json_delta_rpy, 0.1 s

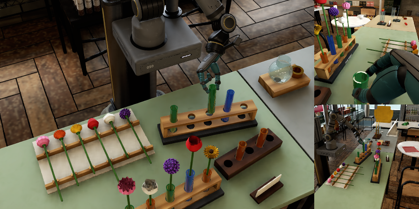R 479 49 197, 70 0 -71, 1 -100 0, 10, tips 14 24 104, 13 57 106, 6 37 55. Base. Camera 1194 -455 1102, -60 26 -75, 40 92 0

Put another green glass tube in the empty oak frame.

{"arm": {"position": {"x": 0.3, "y": -0.2, "z": -1.1}, "rotation": {"roll": -0.9, "pitch": 0.0, "yaw": 0.0}, "grip": 0.00}}
